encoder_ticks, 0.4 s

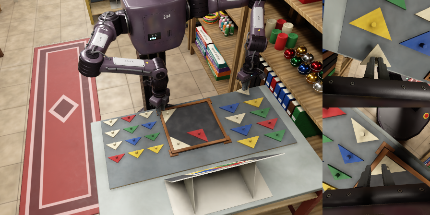R joints 95 30 -112 119 -70 -6 141, 357 -85 67, 0 0 -100, -60 80 0, 24. L joints 108 84 -126 115 -73 -6 -48, 360 392 64, 0 0 -100, 21 -98 0, 7. Torso joints 731. Base. Camera 1288 -331 1153, -65 17 -74, 31 95 -5
3126,2384,773,3403,1247,1979,3650,24,3272,3006,620,3360,1222,1976,1498,7,731,0,0,2048

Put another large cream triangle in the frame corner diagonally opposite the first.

3152,2602,740,3463,1243,1966,3653,24,3172,2874,723,3438,1214,1962,2181,6,733,0,0,2048
